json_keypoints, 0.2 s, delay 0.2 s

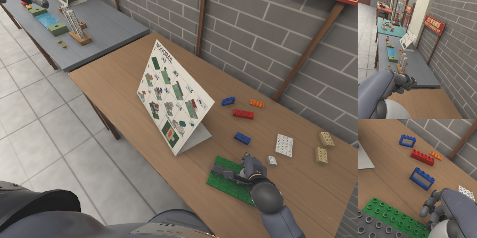R 373 -163 33, 13 15 -98, 97 -23 9, 23, tips 17 20 105, 16 74 108, 6 43 74, -10 41 66, -21 39 59. L 417 369 561, 73 -39 -55, -52 -85 -8, 96, tips 15 12 123, 21 -106 124, 4 -106 125, -13 -107 122, -28 -104 102. Base. Head 13 55. Camera 117 17 681, 56 12 -82, 22 -98 0
{"right": {"points": [358.4, -181.5, 150.2, 352.4, -158.0, 30.6, 394.5, -167.9, 34.5], "thumb": [17.3, 20.4, 105.4], "index": [16.3, 74.2, 107.7], "middle": [6.5, 43.4, 73.7], "ring": [-10.1, 40.6, 66.2], "little": [-21.3, 39.4, 59.1]}, "left": {"points": [328.9, 416.0, 627.3, 387.1, 319.7, 556.0, 447.0, 418.5, 565.7], "thumb": [15.0, 12.0, 123.1], "index": [21.1, -105.6, 124.2], "middle": [4.0, -106.2, 125.3], "ring": [-12.6, -106.9, 121.5], "little": [-28.2, -104.4, 102.2]}, "base": [0.0, 0.0, 0.000], "head": [0.221, 0.966]}

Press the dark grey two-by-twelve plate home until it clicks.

{"right": {"points": [357.6, -181.9, 126.2, 350.4, -158.7, 6.5, 394.4, -169.0, 10.4], "thumb": [16.5, 18.0, 107.1], "index": [16.1, 74.3, 107.6], "middle": [6.5, 44.0, 73.2], "ring": [-10.1, 40.7, 66.4], "little": [-21.0, 39.3, 59.0]}, "left": {"points": [332.0, 415.3, 626.6, 390.0, 318.9, 555.1, 450.0, 417.7, 564.7]}}
